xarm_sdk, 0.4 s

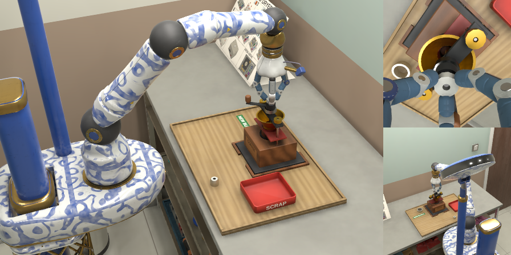R 571 -1 226, 0 1 -100, -99 -17 -1, 21, tips 0 -19 146, 16 9 146, -17 9 146. Base. Camera -11 -1308 1115, 20 80 -57, 96 -28 -6
arm.set_servo_cartesian([571.2, -1.4, 225.8, -179.7, 0.8, -80.1])
arm.set_gripper_position(128)
arm.move_thumb(0.0, -19.2, 146.4)
arm.move_index(15.7, 8.6, 146.0)
arm.move_middle(-17.0, 8.7, 146.0)
base.move(0.0, 0.0, 0.0)

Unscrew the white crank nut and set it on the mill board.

arm.set_servo_cartesian([570.0, -1.5, 229.7, -180.3, 0.6, -99.2])
arm.set_gripper_position(160)
arm.move_thumb(0.0, -21.3, 146.6)
arm.move_index(18.1, 9.7, 146.2)
arm.move_middle(-19.6, 10.8, 145.6)
base.move(0.1, 0.0, 0.0)
